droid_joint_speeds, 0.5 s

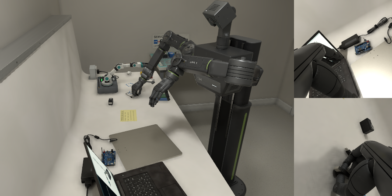R joints 54 106 -111 100 -130 -6 -161, 275 -570 750, 4 -19 -98, 98 20 0, 1, tips 15 27 91, 16 46 92, 5 37 62, -8 34 55, -18 33 50. L joints 112 33 -101 122 69 -81 92, 471 52 1027, 0 0 -100, -100 0 0, 81, tips 13 10 103, 18 -89 104, 3 -90 105, -11 -90 102, -24 -88 86. Torso joints 681. Base. Camera 1019 880 1525, -45 -78 -44, -87 50 1

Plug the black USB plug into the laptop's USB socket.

[0.00, 0.00, 0.00, 0.00, 0.00, 0.00, 0.00, 1.00, 0.000, 0.011, -0.005, 0.001, -0.009, -0.005, 0.001, 0.000, -0.005, 0.000, 0.000, -0.007, 0.002, 0.000, -0.004, 0.00, 0.00, 0.00, 0.00, 0.00, 0.00, 0.00, 0.00, 0.000, 0.000, 0.000, 0.000, 0.000, 0.000, 0.000, 0.000, 0.000, 0.000, 0.000, 0.000, 0.000, 0.000, 0.000, 0.000, 0.000, 0.000, 0.000]
